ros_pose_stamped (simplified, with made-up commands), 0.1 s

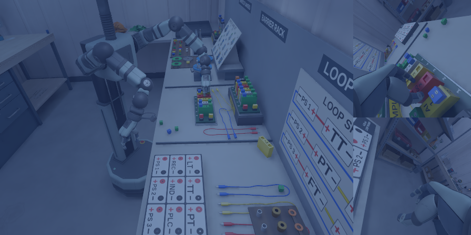R 512 -418 145, 0 0 -100, -26 -97 0, 33, tips 12 8 104, 13 71 106, 5 37 62, -8 34 55. L 573 192 96, 1 1 -100, -50 87 0, 18, tips 12 -18 104, 13 -59 105, 5 -38 54, -9 -36 48. Base. Camera 1097 -883 796, -46 66 -59, 84 53 -7
right_pose: {position: {x: 0.5116, y: -0.4179, z: 0.1455}, orientation: {x: -0.991, y: 0.131, z: -0.001, w: 0.002}}
right_gripper: {position: 0.0333}
right_thumb: {thumb_x: 0.0124, thumb_y: 0.0078, thumb_z: 0.1042}
right_index: {index_x: 0.0126, index_y: 0.0708, index_z: 0.1058}
right_middle: {middle_x: 0.0051, middle_y: 0.0366, middle_z: 0.0623}
right_ring: {ring_x: -0.0082, ring_y: 0.0339, ring_z: 0.0552}
left_pose: {position: {x: 0.5727, y: 0.1918, z: 0.0965}, orientation: {x: -0.259, y: 0.966, z: 0.003, w: 0.006}}
left_gripper: {position: 0.0178}
left_thumb: {thumb_x: 0.0125, thumb_y: -0.0179, thumb_z: 0.1040}
left_index: {index_x: 0.0125, index_y: -0.0586, index_z: 0.1049}
left_middle: {middle_x: 0.0053, middle_y: -0.0378, middle_z: 0.0537}
left_ring: {ring_x: -0.0090, ring_y: -0.0362, ring_z: 0.0482}
base: {forward: 0.0000, left: 0.0000, turn_left: 0.000}

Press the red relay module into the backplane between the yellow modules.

right_pose: {position: {x: 0.5110, y: -0.4179, z: 0.1458}, orientation: {x: -0.991, y: 0.131, z: -0.002, w: 0.002}}
right_gripper: {position: 0.0337}
right_thumb: {thumb_x: 0.0124, thumb_y: 0.0075, thumb_z: 0.1044}
right_index: {index_x: 0.0126, index_y: 0.0710, index_z: 0.1058}
right_middle: {middle_x: 0.0051, middle_y: 0.0367, middle_z: 0.0616}
right_ring: {ring_x: -0.0082, ring_y: 0.0341, ring_z: 0.0545}
left_pose: {position: {x: 0.5667, y: 0.1921, z: 0.1178}, orientation: {x: -0.284, y: 0.959, z: 0.004, w: 0.006}}
left_gripper: {position: 0.0320}
left_thumb: {thumb_x: 0.0125, thumb_y: -0.0078, thumb_z: 0.1040}
left_index: {index_x: 0.0125, index_y: -0.0706, index_z: 0.1049}
left_middle: {middle_x: 0.0054, middle_y: -0.0378, middle_z: 0.0582}
left_ring: {ring_x: -0.0091, ring_y: -0.0355, ring_z: 0.0513}
